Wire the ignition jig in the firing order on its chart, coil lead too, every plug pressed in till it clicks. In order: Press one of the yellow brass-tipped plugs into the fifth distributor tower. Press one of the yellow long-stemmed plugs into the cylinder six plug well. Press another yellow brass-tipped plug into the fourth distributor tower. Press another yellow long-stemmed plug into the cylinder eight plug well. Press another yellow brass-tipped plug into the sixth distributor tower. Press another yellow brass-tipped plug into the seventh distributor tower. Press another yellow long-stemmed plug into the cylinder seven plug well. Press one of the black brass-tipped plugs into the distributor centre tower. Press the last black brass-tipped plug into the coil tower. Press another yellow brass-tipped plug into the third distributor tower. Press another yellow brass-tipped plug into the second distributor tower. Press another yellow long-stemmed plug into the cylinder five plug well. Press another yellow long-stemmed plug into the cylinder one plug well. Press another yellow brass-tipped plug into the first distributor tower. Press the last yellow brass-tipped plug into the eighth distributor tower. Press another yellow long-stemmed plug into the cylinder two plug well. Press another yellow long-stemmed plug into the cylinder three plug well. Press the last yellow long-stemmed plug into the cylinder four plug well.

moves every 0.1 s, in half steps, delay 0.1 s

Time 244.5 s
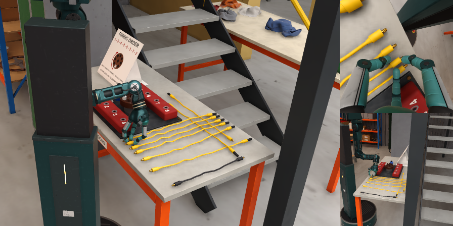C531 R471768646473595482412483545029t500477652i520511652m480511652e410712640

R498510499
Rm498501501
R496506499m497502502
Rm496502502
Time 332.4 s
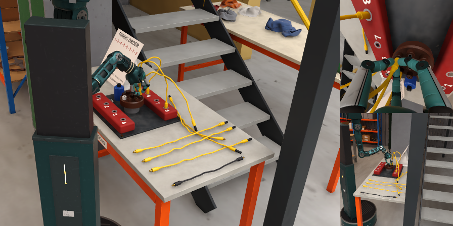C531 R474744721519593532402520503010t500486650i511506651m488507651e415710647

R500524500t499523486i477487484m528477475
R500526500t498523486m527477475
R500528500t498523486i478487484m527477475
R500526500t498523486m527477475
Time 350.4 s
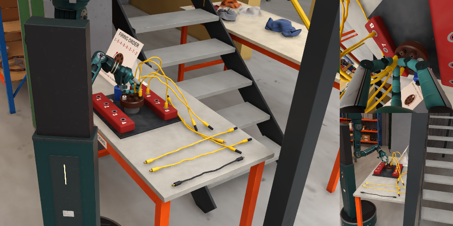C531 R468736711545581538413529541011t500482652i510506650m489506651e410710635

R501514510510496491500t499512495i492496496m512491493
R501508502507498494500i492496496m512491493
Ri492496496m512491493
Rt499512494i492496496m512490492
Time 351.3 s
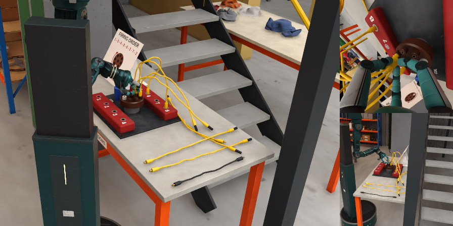C531 R468739714549575544414531541012t500482652i510506651m489506651e410710632

R500518500500500494500t499512494i493497496m512490492
R500520500t499512494i493497496m512490492
R500518500t499512494i493497496m512489492
R502514499t499512494i493497496m512489492
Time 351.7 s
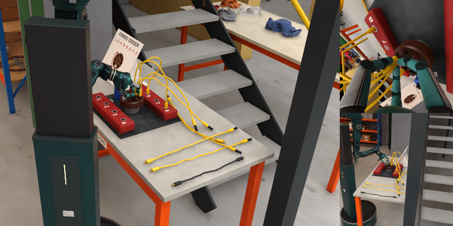C531 R468742714551574544415533541012t500482652i510506651m489506651e410710631

R502512499t499513494i493497496m512489492
R500510500t499513494i493497496m512489492
R499510502t499513494m512489492
R498510501t499514493i491496495m514488490
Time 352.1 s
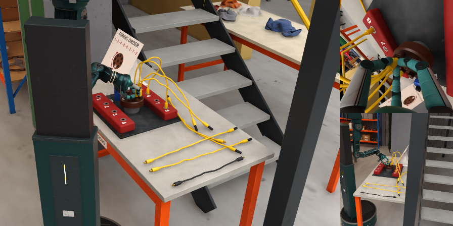C531 R468744714551574545415533542012t500482652i510506651m489506651e409710631

R499508498t499516492i489495494m516487489
R502508499t499518491i487494492m518486487
R502506499t499518491i487494492m518486487
R502508501t499517491i488494493m518486487
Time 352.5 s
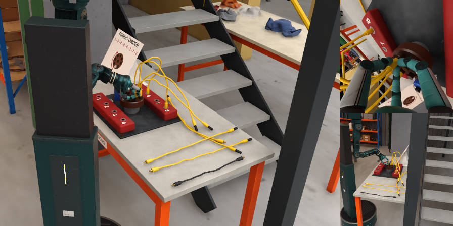C531 R468745714551574545415533541011t500482652i510506650m489506651e409710631

Rt499517491i488494493m517486487
R501508502t499518491i488494493m517486487
Rt499517491i488494493m517485487
Rt499517491i488494493m517485487
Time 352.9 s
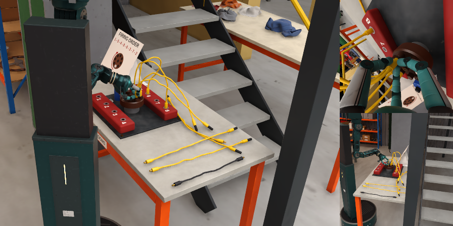C531 R468745714551573545415534542011t500482652i510505650m489506651e409710631

Rt499517491i488494493m517485487
Rt499517491i489494493m517485487
Rt499517491i489495494m517485487
Rt499513494i491496496m514489491
R500506500t500505498i497499498m505496497
R500504500t500499500i501500500m499500500
Rt500499500i501501500
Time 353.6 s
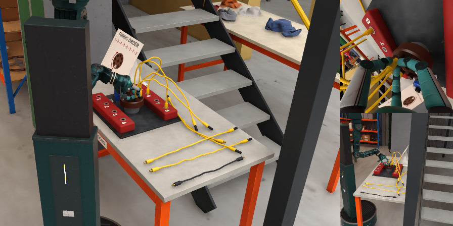C531 R468745714551573545415534541012t500481652i510506650m489507651e409710631

R501502502t500499500i502501501m499501500
R502498501492500508500
R503494503484500517500t500500499i503502500
R505490505481502522500t500500499i502501500
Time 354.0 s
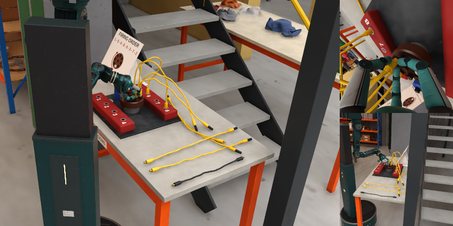C531 R469745714548577542414532540016t500479652i511506651m487508651e410710632

R505490505479502524500
R507490504479500524500
R505492505481500523500
R505492503482500519500
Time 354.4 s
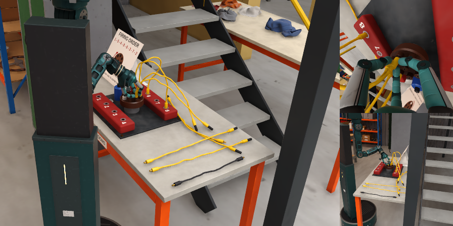C531 R469744714535589530410523537017t500479652i512507650m487508651e412711642

R504494501485500514500t500501500i502501500m498501500
R502496501492500508500i503502501
Rm498501500
Rt500500501i503501501m498501501
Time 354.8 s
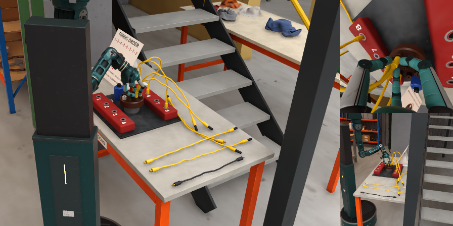C531 R470743715526594522408517535019t500480652i514508651m486508651e415710649

Rt500501501i501500502m500500502
Rt500503500i498499501m502499501
Rt500505500m503498500
Rt500505500i496498500m505497500
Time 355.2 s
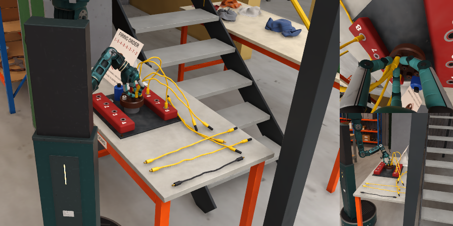C531 R470743714526594522408517535018t500481652i515509652m486508653e415710649

Rt500499500i496498500
Ri496498500m500500499
Rt500507497i494496496m507496496
R500502500t500518492i482489487m520489487
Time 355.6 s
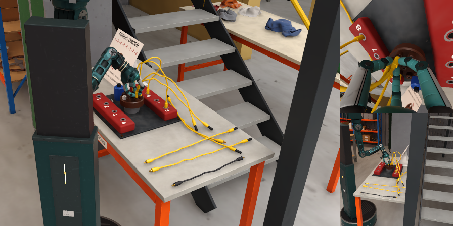C531 R470743714526594522408517535015t500481653i512507653m487507653e415710649

Rt500522489i477487483m525486483
hold
hold
R500504500t500521489m524486483
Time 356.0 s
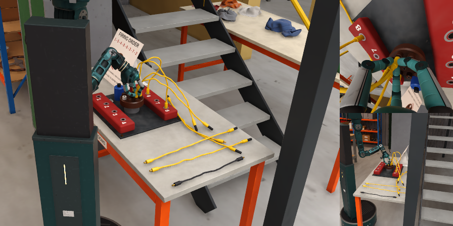C531 R470743714526594522408517535010t500484652i510506651m489506652e415710649

R498510501t500522488i478487484m525486482
R498516501t500523487i476486482m526485480
R499522502t500525485i473485479m529484477
R499524502t500527483i472484477m531482474
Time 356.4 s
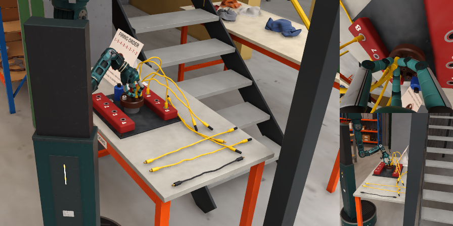C531 R470743714527594523408518536010t500484652i510506651m489506651e415710649

R499526504m531483475
R501524504
R501524504t500527484i471483477
hold
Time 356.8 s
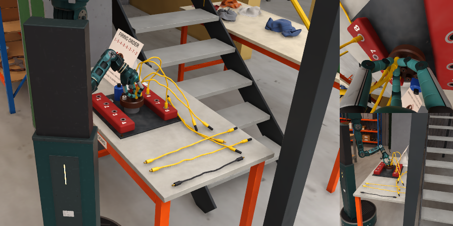C531 R469745714527593523408518536009t500485652i510506650m489506651e415710648

hold
R501516504t500521489i478487484m524486483
R501508504t500507497i492495496m509495496
R501506504t500499500i501500500m500500501
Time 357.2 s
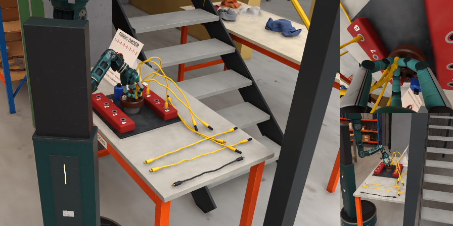C531 R469745714527594523408518536010t500484652i510506650m489506651e415710648

R501502504t500499500m499501500
Rt500499500i501501500m498501500
R501500502t500499499i502501499m498501499
R495488497t500497499i503502499m497502499
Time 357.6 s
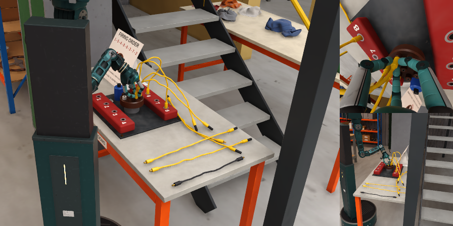C531 R469745715526594522408518535014t500482652i512507651m487507652e415710649

R487474491t500497500i503502500
R479460483i502501500m498501500
R476450479t500499500i502501501m498501501
R474444478t500501500i503502501m497502501
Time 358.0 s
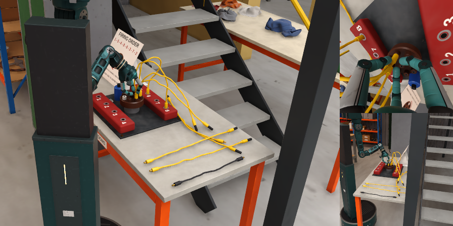C531 R466739712527594522408518535021t500479652i515508650m485509651e414710648

R474446480502502501500t500499500i504503502m496502501
R479450485511508501500m496502501
R485454491521516501500i503502501
R492454500529520499500t500499500
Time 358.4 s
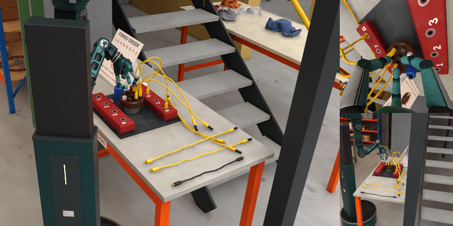C531 R462727709527593526409515540027t500478652i518511652m481511652e413710647

R496450509532520498500
R500446516534520497500
R504444522534520497500
R507444525534518497500
